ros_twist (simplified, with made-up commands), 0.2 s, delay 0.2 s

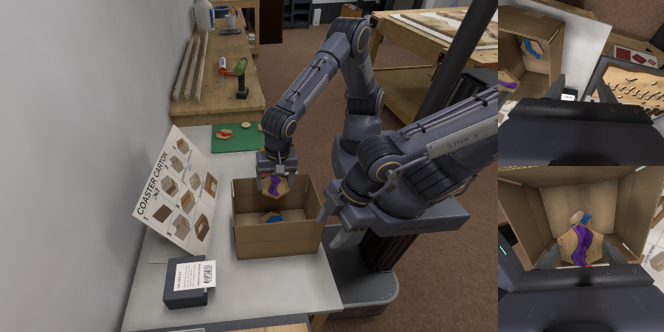R 452 108 1035, 0 0 -100, 100 0 0, 82. L 356 305 1074, 26 4 -97, -16 99 0, 60. Base. Camera 557 619 1591, -4 -74 -68, -100 8 -3

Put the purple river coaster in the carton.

right_twist: {linear: {x: 0.000, y: 0.002, z: -0.246}, angular: {x: 0.00, y: 0.00, z: 0.00}}
right_gripper: {position: 0.070}
left_twist: {linear: {x: 0.000, y: 0.000, z: 0.000}, angular: {x: 0.00, y: 0.00, z: 0.00}}
left_gripper: {position: 0.060}
cmd_vel: {linear: {x: 0.000, y: 0.000}, angular: {z: 0.00}}
